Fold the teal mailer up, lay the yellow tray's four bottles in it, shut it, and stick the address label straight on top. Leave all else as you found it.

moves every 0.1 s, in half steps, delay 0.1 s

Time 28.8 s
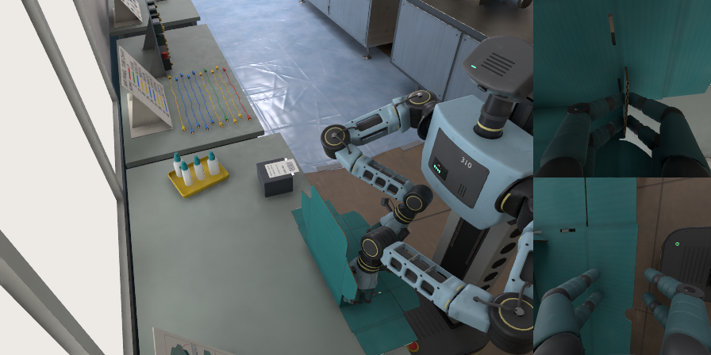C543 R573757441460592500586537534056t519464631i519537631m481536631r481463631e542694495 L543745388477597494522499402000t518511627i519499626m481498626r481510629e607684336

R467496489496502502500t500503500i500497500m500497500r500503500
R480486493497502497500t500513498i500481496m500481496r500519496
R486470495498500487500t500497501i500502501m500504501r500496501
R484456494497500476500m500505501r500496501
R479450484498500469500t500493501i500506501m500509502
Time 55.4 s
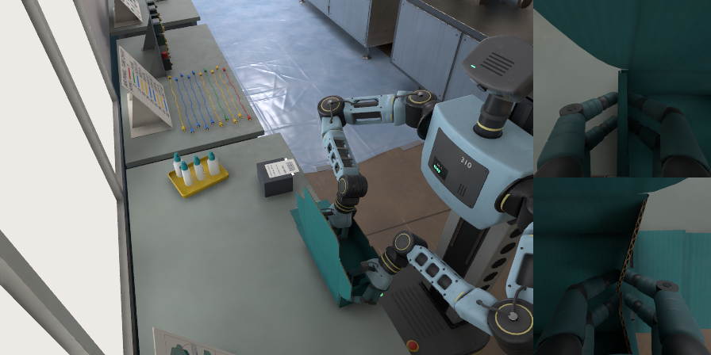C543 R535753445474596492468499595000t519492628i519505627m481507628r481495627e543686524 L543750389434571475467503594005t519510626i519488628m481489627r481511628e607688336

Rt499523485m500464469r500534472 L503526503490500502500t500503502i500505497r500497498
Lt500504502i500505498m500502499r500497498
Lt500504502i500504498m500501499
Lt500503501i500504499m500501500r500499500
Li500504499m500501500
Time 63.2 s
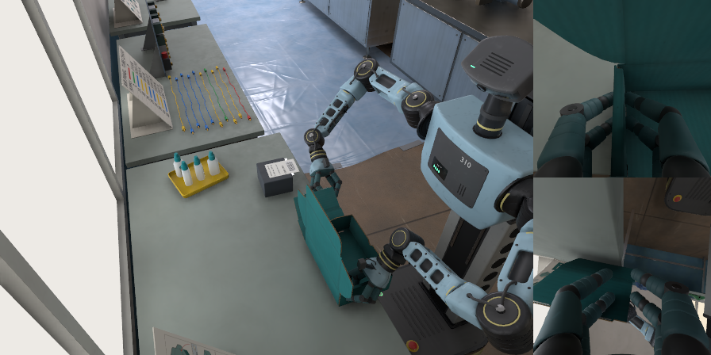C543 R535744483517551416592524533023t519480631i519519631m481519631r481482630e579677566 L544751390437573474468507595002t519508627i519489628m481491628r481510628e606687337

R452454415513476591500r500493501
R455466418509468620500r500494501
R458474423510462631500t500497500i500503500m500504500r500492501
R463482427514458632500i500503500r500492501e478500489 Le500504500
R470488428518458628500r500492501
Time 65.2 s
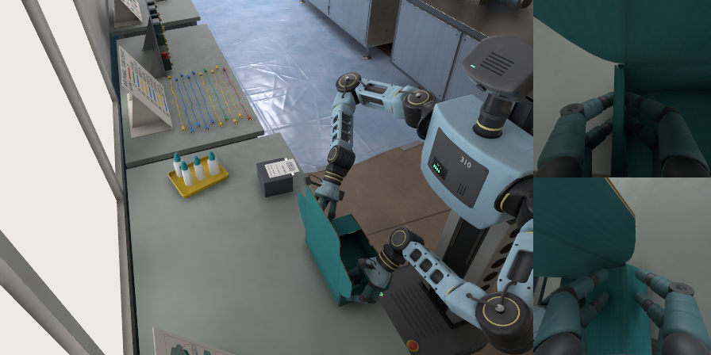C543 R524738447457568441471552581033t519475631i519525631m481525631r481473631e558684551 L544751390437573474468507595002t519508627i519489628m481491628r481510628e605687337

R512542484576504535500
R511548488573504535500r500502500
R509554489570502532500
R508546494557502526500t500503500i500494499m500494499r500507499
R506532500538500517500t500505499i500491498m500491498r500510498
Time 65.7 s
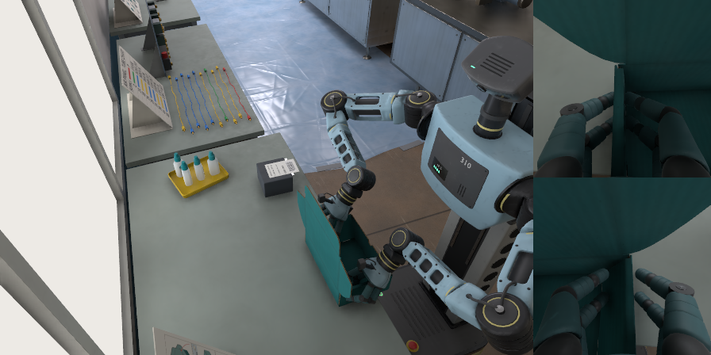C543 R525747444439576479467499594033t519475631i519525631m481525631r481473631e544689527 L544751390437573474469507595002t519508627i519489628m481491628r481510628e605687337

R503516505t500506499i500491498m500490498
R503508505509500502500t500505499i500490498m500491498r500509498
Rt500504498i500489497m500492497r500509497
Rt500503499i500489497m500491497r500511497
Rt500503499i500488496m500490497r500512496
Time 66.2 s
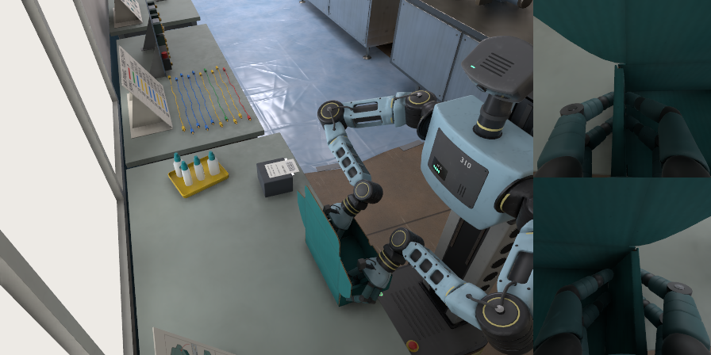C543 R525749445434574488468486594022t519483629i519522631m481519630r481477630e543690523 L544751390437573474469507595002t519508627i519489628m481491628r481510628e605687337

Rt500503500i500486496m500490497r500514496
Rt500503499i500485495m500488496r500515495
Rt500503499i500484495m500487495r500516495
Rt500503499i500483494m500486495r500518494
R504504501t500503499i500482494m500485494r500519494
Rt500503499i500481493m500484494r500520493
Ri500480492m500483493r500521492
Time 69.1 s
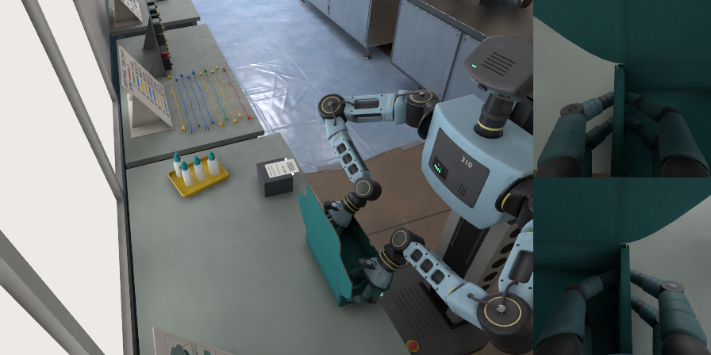C543 R525751447432571482467492594005t519490628i519512629m481510628r481489628e543684525 L544751390437573474469507595002t519508627i519489628m481491628r481510628e606687337

Rt499500500
Ri500493497m500495498r500506498
hold
R499522502499500510500r500505498
Ri500493498
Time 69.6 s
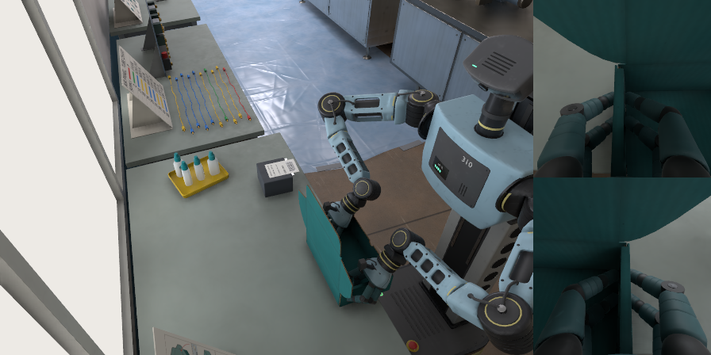C543 R525751447433572482467492594006t518490628i519512629m481510628r481488628e543683525 L544751390437573474469507595002t519508627i519489628m481491628r481510628e606687337

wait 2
R500512500500500506500 L502500501499500502500
R499504502499500502500 L500500503500500500500
R492502509m500495498 L494498510
R481502518499500504500 L486498519
R472502529t501500500 L474498530
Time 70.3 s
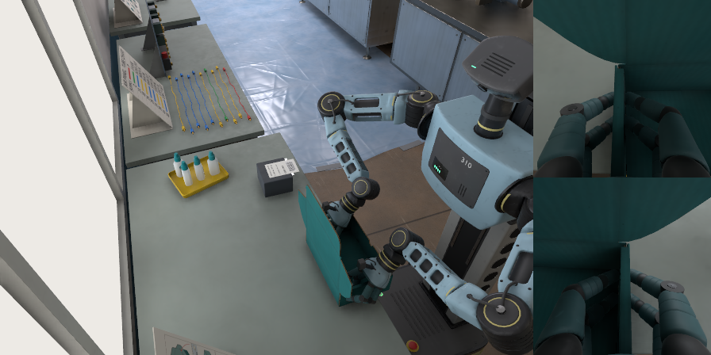C543 R524751448434573482467493594006t518489628i519512629m481510628r481488629e543683527 L543751391438574474469507595002t519508627i519489628m481491628r481510628e605687338

R463502536 L466500539
R459502541m500496499 L459500544
R455502545 L456500547
R453502547i500494497 L452500548500502503500
R452502548500502503500 L451500550
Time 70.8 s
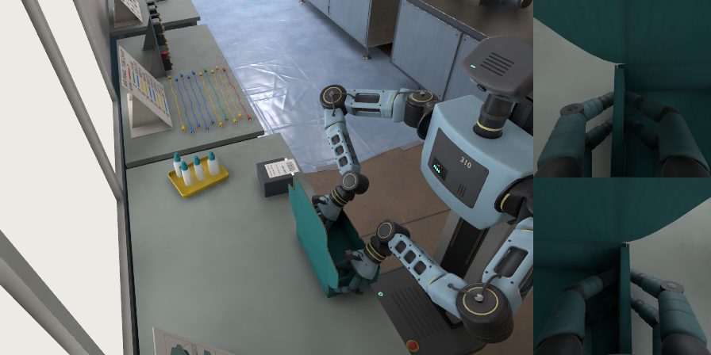C543 R515751456434573482467493594007t519489628i519512629m481510629r481488629e547680535 L535751399437573474469507595002t519508627i519489628m481491628r481510628e597689346

R452504548m500495498 L451500550
R452504548 L452500548
R455504545 L455500545
R457502542i500494498 L459500544
R461502538 L463500539499502502500
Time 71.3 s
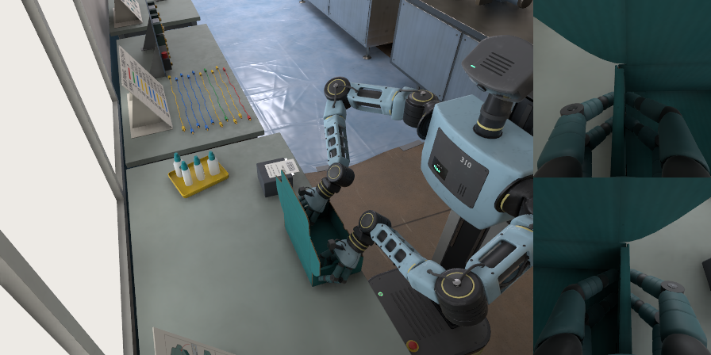C543 R506751465434573483468493594007t519489628i519512629m481510628r481488629e551679543 L524751408437573474469507595002t519508627i519489628m481491628r481510628e589690356

R467502532 L468500533
R479502521t499501500e506496508 L480498523t499481489i500536473r500464471
Ri500495499m500497499r500504499e502498501 Lt500485492i500529481m500527481r500471480
Rt500501500i500498500m500499500r500501500 L499500504t500495498i500511495m500510495r500489495
Rt501499500i500501500m500501500r500499500 Lt500501500i500499500m500499500r500501500
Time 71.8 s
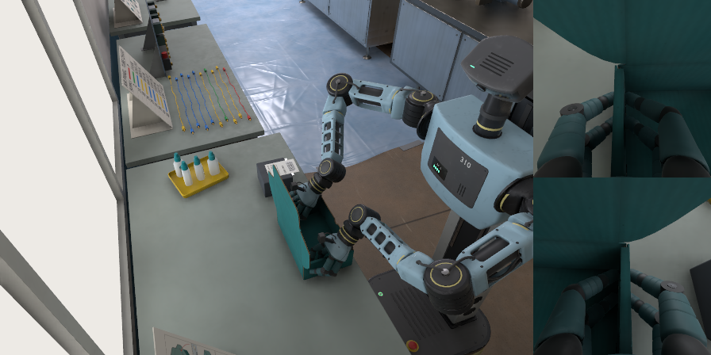C543 R501751469434573483468492594007t518489629i519512630m481510629r481488629e553677546 L520751413437573474470507595003t519508627i519489629m481490628r481510628e587691360

Rt501496500i500503500m500503500r500497500 Lt500503500i500497500m500497500r500503500
Rt500495500i500505500m500504500r500496500 Lt500504500i500496500m500496500r500504500
Rt500496500m500504500 Lr500503500
Rt500497500m500504500
Rt500496501i500503500m500505501r500496501 Lt500502500m500498500r500502500
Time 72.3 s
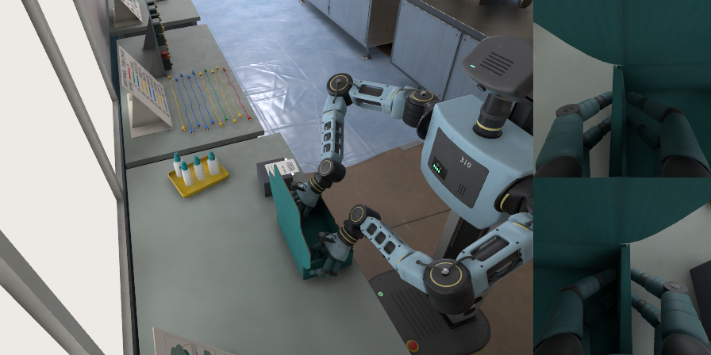C543 R501751469434573483467492594016t519484629i519517630m481515629r481484629e553677546 L520751413437573475470507595012t519513627i519484629m481486628r481514628e587691360

R502498501500502500500t500494502i500505501m500507502r500495502 L504496498501500498500t500506502i500496501m500495501r500505501
R507476504498502487500r500494502 L510472501511498491500t500508503i500495502m500493502r500507502
R516446506495504472500t500493501i500507501m500508501r500493501 L519444503520496480500t500510503i500492502m500491502r500509502
R528418511493508457500 L532416506531492471500t500508502i500493501r500508502
R538402515490512448500t500494500i500506500m500507500r500494500 L542402507539486465500t500508501i500492500m500492501r500508501
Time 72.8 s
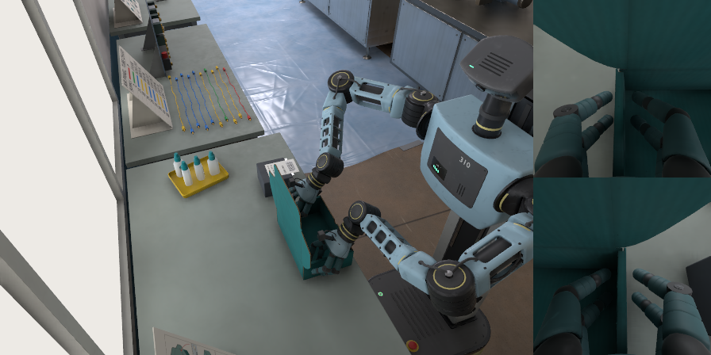C543 R503744471443580483469498595031t519476631i519524631m481524631r481476631e555674549 L523744414444581481469501595029t519523630i519477631m481478630r481522630e588688357

R544398517488518441500i500504500 L547398507544482462500
R546402517486518443500 L547402507544480462500i500496500
R536424513490514454500 L539426505534484471500
R525452508494510471500r500499500 L524454503520490480500
R513476503 L513478501
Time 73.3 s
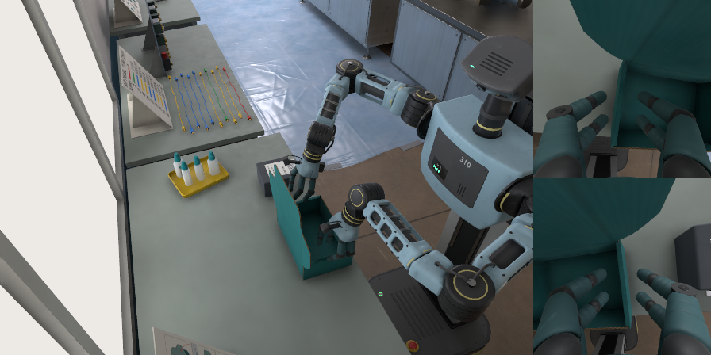C543 R511727474471594481482514597039t519472631i519527631m481528631r481473631e560668553 L531727416465594499456485589039t519528631i519472631m481472631r481527631e590683351

L506490500504498495500
R504496498500500497500
hold
hold
hold
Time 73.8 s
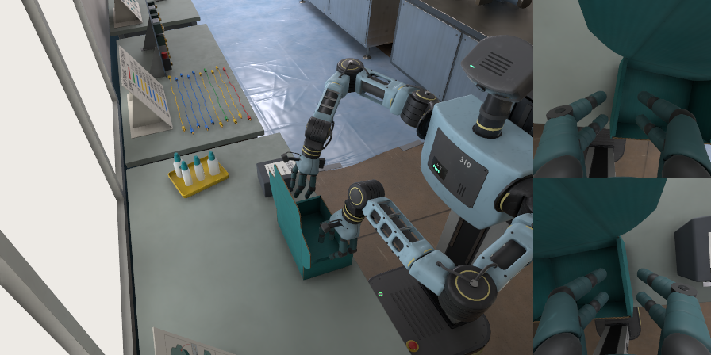C543 R512726474474595481483515597039t519472631i519527631m481528631r481472631e560668553 L532726416467594500455485588040t519528631i519472631m481472631r481527631e590682351

hold
hold
L503500497
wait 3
R510470525497510500500r500501500 L528464490502496501500
R516444551493526496500t500505499i500491498m500491498r500509498 L552428474504490501500t500493499i500510498m500510498r500490498
R498442584485562490500t500500501i500499500m500499500r500501500 L567404442513474503500t500496500i500504500m500504500r500496500
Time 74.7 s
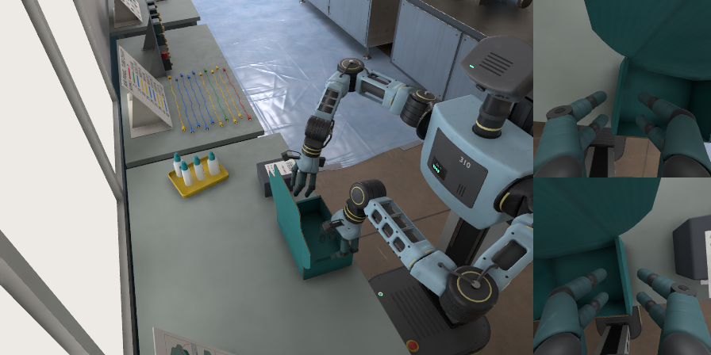C543 R512723477474594480488517598037t519473630i519527631m481527630r481474631e563668556 L535722414467594500454483587038t519527631i519473630m481473631r481526630e592681349

R471460605478594483500t500508498i500487497m500487497r500513497 L567398412520460504500t500496501i500504501m500504501r500496501
R445478617472618481500t500499501i500503501m500502501r500497501 L562400390526448504500t500499500i500501500m500501500r500499500
R434486620470628479500m500503501 L558402380529444504500t500489496i500516495m500516495r500484495
R431488623469632481500 L559402379530442505500t500498500i500502500m500502500r500498500e613468426
R433488625468632482500 L562400378530442505500t500491497i500513496m500514496r500487496
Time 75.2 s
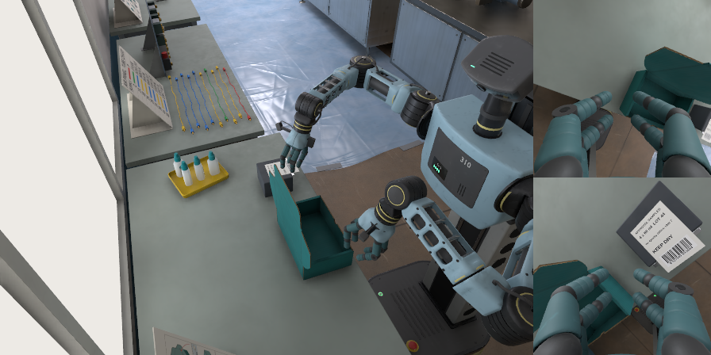C543 R503717501472595483562531572034t519474631i519525631m481525631r481475631e573670563 L547701393462592505429467562016t519517629i519485628m481485629r481515628e611675332

R431488626466634484500 L562400378531442504500t500504502i500494503m500494503r500506503
R431488626466634484500 L562400378533442502500i500495502
R430488625466634484500e498494496 L560400377533442502500
R431488623465632485500e491490492 L560400377534442501500
R431488623465632488500e485488490 L562400378534444501500m500498500
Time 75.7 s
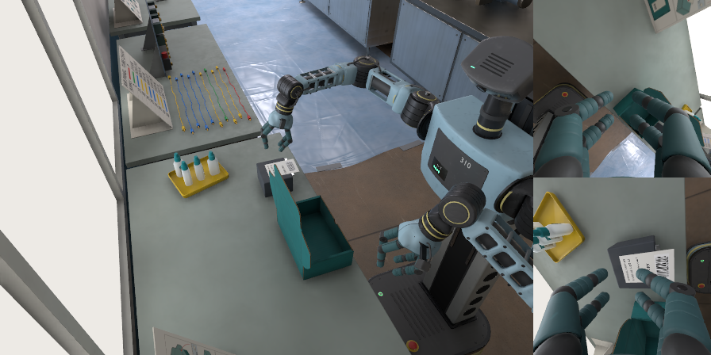C543 R488715526470595487595527483036t519474631i519526631m481526631r481474631e574671564 L559680368456589509413455520025t519521631i519480631m481480631r481520631e636670324

R433488625464632490500e476488484 L558406386534448501500
R435488622465628491500e469486481 L543432418524462500500
R439488612467618492500 L526462456
R454492582477588496500
R472496550486556498500 L504496495
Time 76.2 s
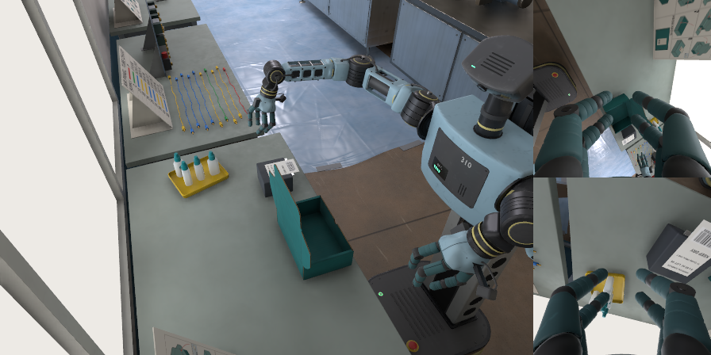C543 R475712550468594490548507413036t519474631i519526631m481526631r481474631e568668560 L567667353454588512411454491025t519521631i519479631m481479631r481520631e647668323

R489498525
hold
hold
hold
hold
B500498502
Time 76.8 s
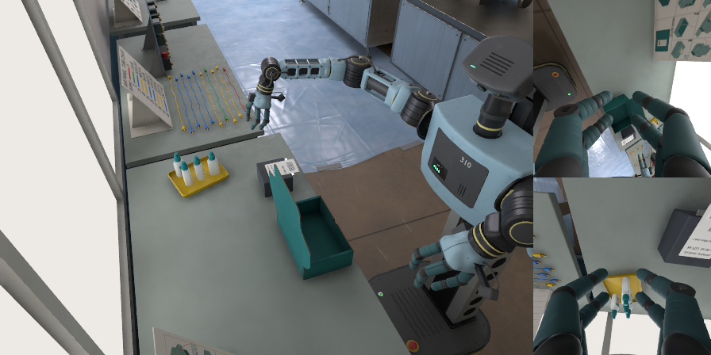C543 R473712553467594492538505408036t519474631i519526631m481526631r481474631e568668560 L567667353454588512411455491025t519521631i519479631m481479631r481520631e647668323

L503500500502500501500 B499492507
B497484514
R502500504 B495475521
B494467527
B493459534
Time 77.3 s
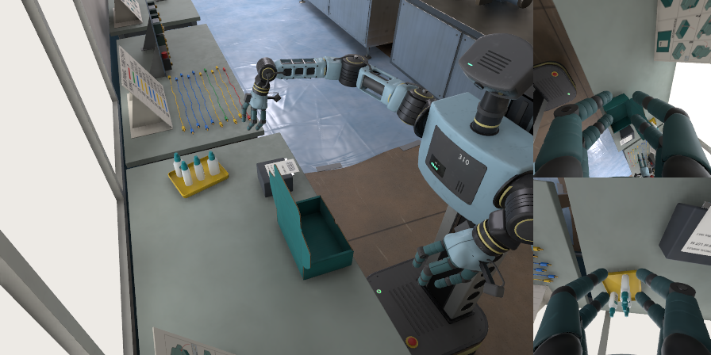C543 R467712552467594491542506410036t519474631i519526631m481526631r481474631e560668565 L571668357453587511412454486025t519521631i519479631m481479631r481520631e653668334

B492452540
B491447545
B491442548
B491439551
B491436554
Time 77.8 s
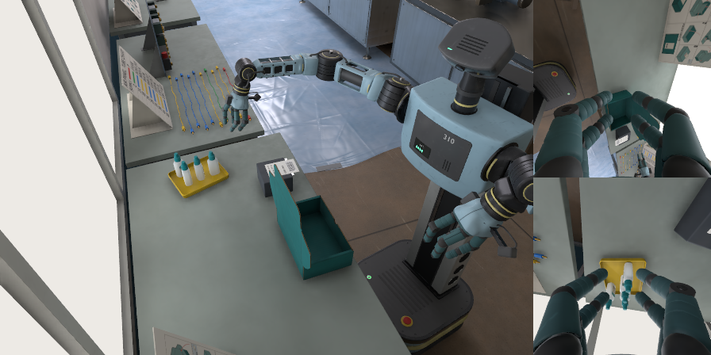C543 R448712550469594485556505418036t519474631i519526631m481526631r481474631e535668578 L581667375452587503416454472025t519521631i519479631m481479631r481520631e667668367

B490435555
B490434555
B490435554
B491437552
B491441549
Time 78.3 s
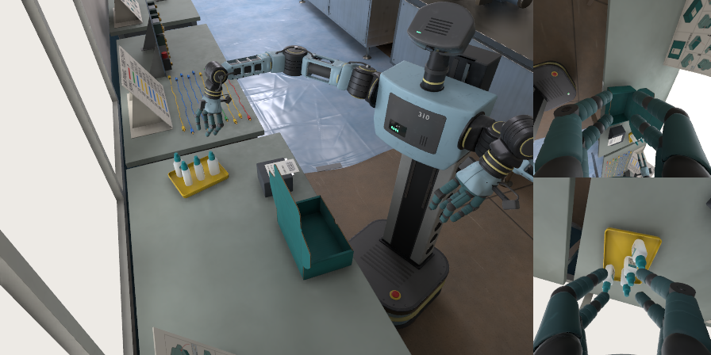C543 R424712543473594479572505431036t519474631i519526631m481526631r481474631e504668588 L590667399452588493423454456025t519521631i519479631m481479631r481520631e676668408

B492446546
B492451542
B493458536
B494465530
B495473523
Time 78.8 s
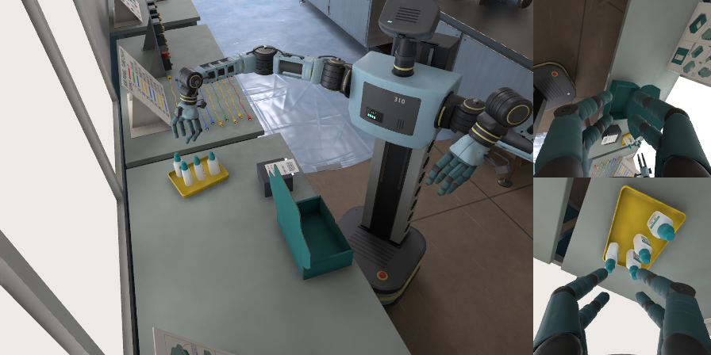C543 R406713534477594475582505443036t519474631i519526631m481526631r481474631e481668591 L594667418454588485431454444025t519521631i519479631m481479631r481520631e678668439

B496480516
B498489509
hold
hold
hold
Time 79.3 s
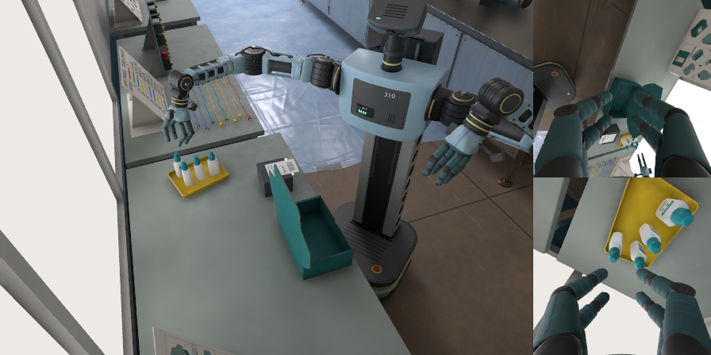C543 R402712531478594474584505447036t519474631i519526631m481526631r481474631e475668592 L594667423455588483433454441025t519521631i519479631m481479631r481520631e677668445

hold
hold
hold
hold
hold
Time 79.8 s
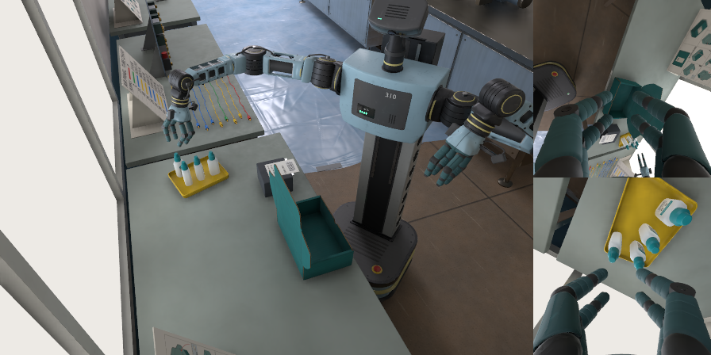C543 R402712531478594474584505447036t519474631i519526631m481526631r481474631e475668592 L594667423455588483433454441025t519521631i519479631m481479631r481520631e677668445

R496504502501544496500
R489512504502590491500
R483520504501624490500
R482522505500634494500
R482520505496634502500
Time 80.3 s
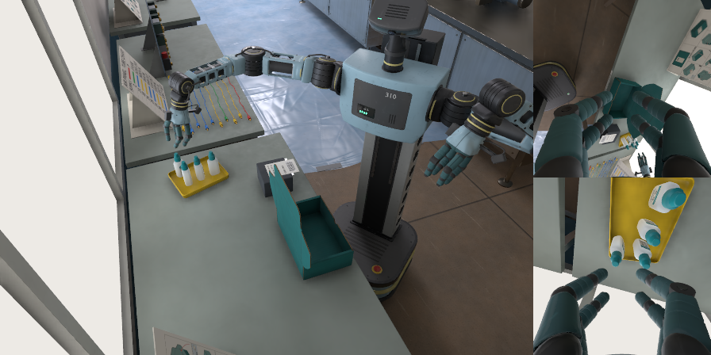C543 R400715532473595487550503413036t519474631i519526631m481526631r481474631e474667587 L594667423455588483433454441025t519521631i519479631m481479631r481520631e677668445

R483518507495624509500
R488512505496592510500
R495506503496556507500
R499502502499526504500
hold
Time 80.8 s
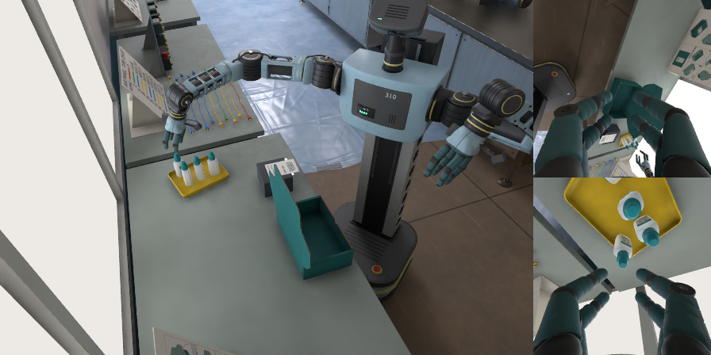C543 R397718533467594506482500402036t519474631i519526631m481526631r481474631e473667580 L594667423455588483433454441025t519521631i519479631m481479631r481520631e677668445

R502498501
hold
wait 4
R503496503
hold
hold
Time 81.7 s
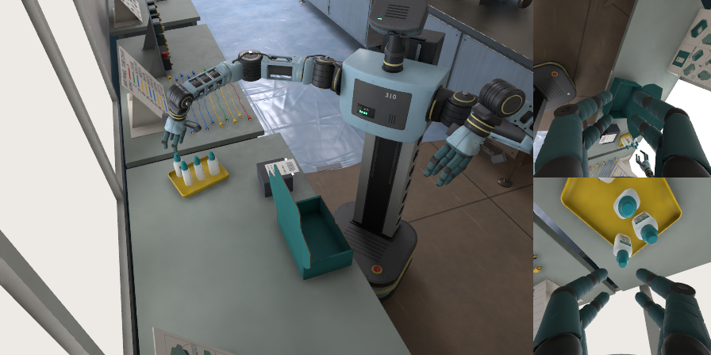C543 R397718533467594507480501402036t519474631i519526631m481526631r481474631e473667580 L594667423455588483433454441025t519521631i519479631m481479631r481520631e677668445

hold
R487518502e497498482
R475538504
R475552504
R486556504
R496554502
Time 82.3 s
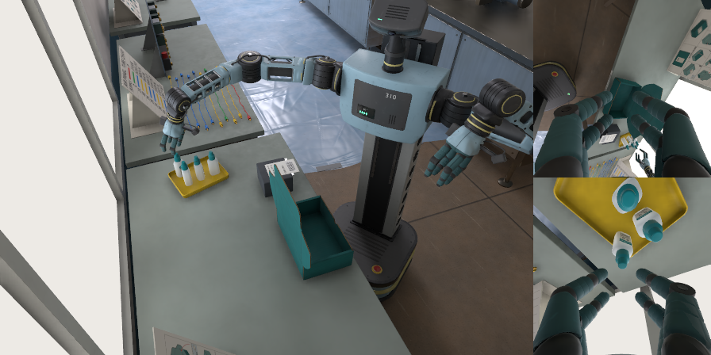C543 R393724534467594507480501402036t519474631i519526631m481526631r481474631e472668577 L594667423455588483433454441025t519521631i519479631m481479631r481520631e677668445

R502550504t500506500i500494500m500495500r500506500
R503534503t500503499i500496499m500496499r500505499
Rt500514495i500479493m500479493r500521493
R503506500t500505500i500496500m500496500r500505500
Rt500502501i500498501m500498501r500503501
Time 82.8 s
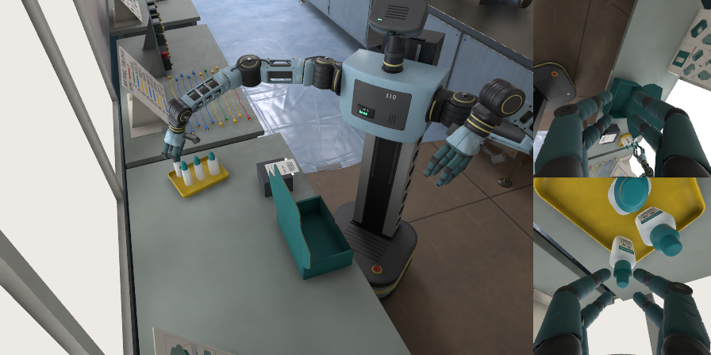C543 R393732534467594508480501402020t519481629i519517629m481516628r481484629e472670576 L594667423455588483433454441025t519521631i519479631m481479631r481520631e677668445

Rt500496502i500505502m500502503r500498503
Rt500507497i500486495m500489496r500511496
Rt500522490i500467483m500468483r500531483
Rt499533482i500455468m500458469r500542468
Ri500458470m500467475r500533474
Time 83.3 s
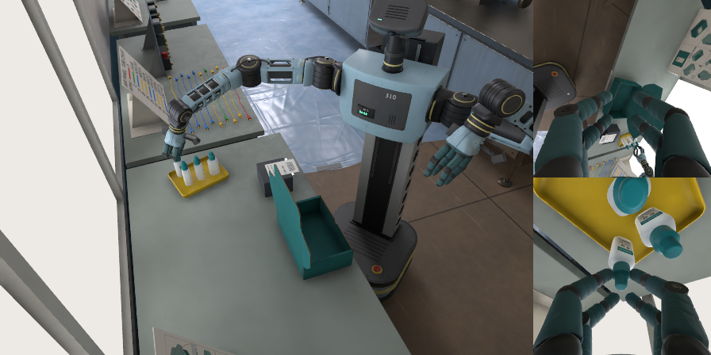C543 R393732534467594507480501402017t519482630i519516630m481506626r481495626e472670576 L594667423455588483433454441025t519521631i519479631m481479631r481520631e677668445

Ri500458469
Rt500529484i500458470m500470477r500530476
R502494501t501528485i500459472m500471479r500529478
R502472501i500460473r500528479
R503442503t501527486i500461474m500472480
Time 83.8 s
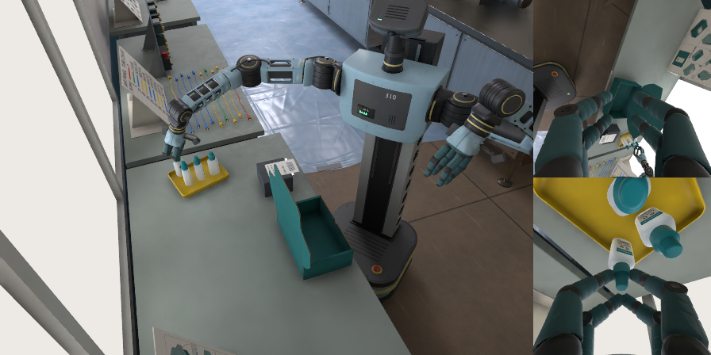C543 R393732534467594507480501402017t518483629i519516630m481505626r481496626e472670576 L594667423455588483433454441025t519521631i519479631m481479631r481520631e677668445

R506406502500498500500m500473480
R514378505503492500500t500526487i500462475m500474481r500527480
R539360513508472499500i500462476r500526481
R565354523514450499500
R584352529520436499500
